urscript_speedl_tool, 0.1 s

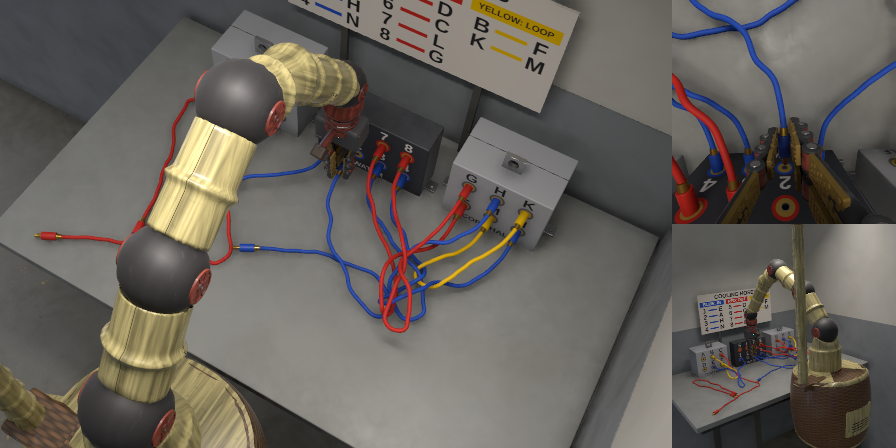R 41 1361 907, 1 100 4, -87 -1 49, 15. Base. Camera 1450, 2 87 50, 100 -2 0

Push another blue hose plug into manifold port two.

speedl(in_tool([-0.051, -0.003, 0.051, -0.03, 0.12, 0.09]), a=5)
rq_move(255)
set_base([0.000, 0.000, 0.00])
